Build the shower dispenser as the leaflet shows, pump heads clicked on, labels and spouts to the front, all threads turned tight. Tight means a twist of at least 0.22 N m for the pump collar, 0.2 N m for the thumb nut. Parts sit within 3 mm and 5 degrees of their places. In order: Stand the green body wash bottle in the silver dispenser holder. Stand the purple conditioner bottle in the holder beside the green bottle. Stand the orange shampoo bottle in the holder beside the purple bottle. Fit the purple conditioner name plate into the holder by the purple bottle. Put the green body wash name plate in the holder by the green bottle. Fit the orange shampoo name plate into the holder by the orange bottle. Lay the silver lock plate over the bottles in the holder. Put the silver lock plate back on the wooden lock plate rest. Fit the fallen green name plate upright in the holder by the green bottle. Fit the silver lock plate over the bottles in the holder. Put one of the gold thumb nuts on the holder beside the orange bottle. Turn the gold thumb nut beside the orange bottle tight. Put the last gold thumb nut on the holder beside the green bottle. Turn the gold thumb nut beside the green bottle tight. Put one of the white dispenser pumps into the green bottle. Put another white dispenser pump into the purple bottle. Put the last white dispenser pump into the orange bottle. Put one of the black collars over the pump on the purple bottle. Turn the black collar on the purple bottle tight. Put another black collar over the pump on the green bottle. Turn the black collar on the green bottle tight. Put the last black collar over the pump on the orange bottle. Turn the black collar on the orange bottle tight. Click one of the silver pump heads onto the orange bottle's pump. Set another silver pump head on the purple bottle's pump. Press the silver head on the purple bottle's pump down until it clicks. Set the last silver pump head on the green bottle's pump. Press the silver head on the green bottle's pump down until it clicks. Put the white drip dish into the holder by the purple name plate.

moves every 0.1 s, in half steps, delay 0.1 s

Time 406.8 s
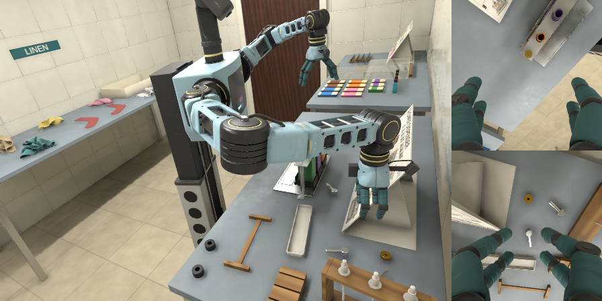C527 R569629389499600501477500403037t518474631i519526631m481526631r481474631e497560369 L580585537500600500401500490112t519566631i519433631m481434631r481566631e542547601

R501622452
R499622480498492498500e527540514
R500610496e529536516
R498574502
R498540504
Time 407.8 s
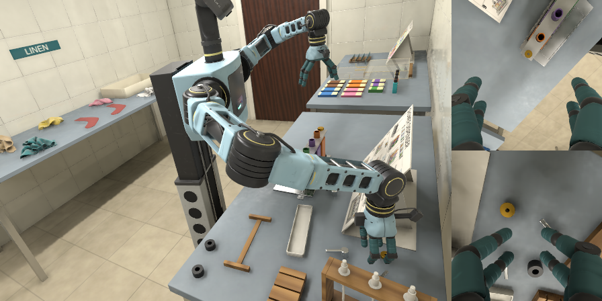C527 R570655381500600500487500401037t518474631i519526631m481526631r481474631e500569371 L579585537500600500401500490112t519566631i519433631m481434631r481566631e542547601

hold
R509510515
R520524527
R530540540
R533552544
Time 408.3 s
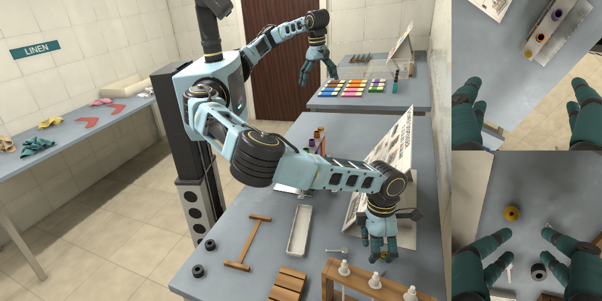C527 R572657383500600500487500401037t518474631i519526631m481526631r481474631e502570372 L579585537500600500401500490112t519566631i519433631m481434631r481566631e542547601

R526554534
R513550519
R503534508
hold
hold
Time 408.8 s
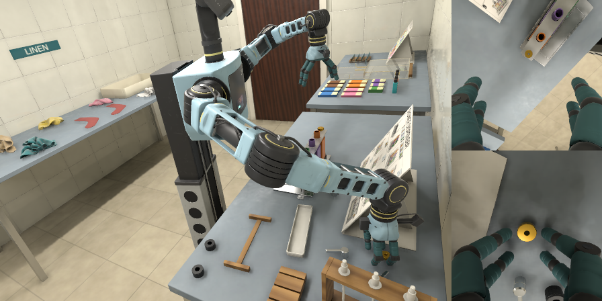C527 R576667388499600500487500401037t518474631i519526631m481526631r481474631e509575377 L580585537500600500401500490112t519566631i519433631m481434631r481566631e542547601

Rt500506500i500494500m500495500r500506500
Rt500510500i500490500r500510500
Rt500505500i500495500m500495500r500505500
Rt500505500i500495500m500495500r500505500
R498498500m500495500
